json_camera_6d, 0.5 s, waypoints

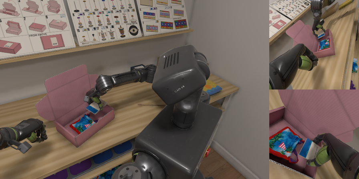R -219 88 945, 6 74 67, -80 -37 48, 71, tips 15 3 124, 24 89 125, 6 89 125, -10 42 56, -22 42 51. L -373 197 689, 5 63 77, -25 76 -60, 0, tips 14 -40 123, 22 -48 125, 4 -51 125, -13 -51 121, -27 -53 109. Base. Camera 1466, 2 -82 -57
{"right": {"position": [-0.219, 0.088, 0.945], "rotation": [-0.602, 0.559, -0.571, -0.797, -0.368, 0.479], "gripper": 0.071, "thumb": [0.015, 0.003, 0.124], "index": [0.024, 0.089, 0.125], "middle": [0.006, 0.089, 0.125], "ring": [-0.010, 0.042, 0.056], "little": [-0.022, 0.042, 0.051]}, "left": {"position": [-0.373, 0.197, 0.689], "rotation": [0.968, 0.162, -0.191, -0.246, 0.758, -0.604], "gripper": 0.000, "thumb": [0.014, -0.040, 0.123], "index": [0.022, -0.048, 0.125], "middle": [0.004, -0.051, 0.125], "ring": [-0.013, -0.051, 0.121], "little": [-0.027, -0.053, 0.109]}, "base": [0.000, 0.000, 0.000]}

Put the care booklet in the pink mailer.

{"right": {"position": [-0.221, 0.103, 0.960], "rotation": [-0.548, 0.770, -0.325, -0.799, -0.367, 0.477], "gripper": 0.057, "thumb": [0.015, 0.011, 0.125], "index": [0.023, 0.086, 0.126], "middle": [0.006, 0.084, 0.125], "ring": [-0.011, 0.042, 0.057], "little": [-0.021, 0.041, 0.052]}, "left": {"position": [-0.373, 0.196, 0.689], "rotation": [0.968, 0.162, -0.191, -0.246, 0.758, -0.604], "gripper": 0.000, "thumb": [0.015, -0.044, 0.122], "index": [0.022, -0.050, 0.125], "middle": [0.004, -0.051, 0.125], "ring": [-0.013, -0.051, 0.121], "little": [-0.027, -0.054, 0.109]}, "base": [0.000, 0.000, 0.000]}
